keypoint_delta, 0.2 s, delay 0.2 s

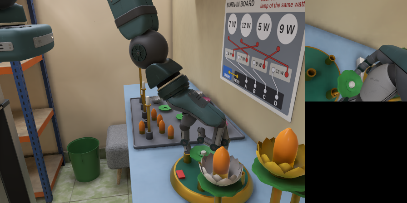R 96 275 414, 0 100 0, 88 0 -48, 33, tips 15 14 124, 16 80 126, 7 44 66. Base. Camera 1193, -1 36 93, 100 3 0

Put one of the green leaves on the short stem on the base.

R500510500513501493487501507t500506499i500495499m500500500 B500500500
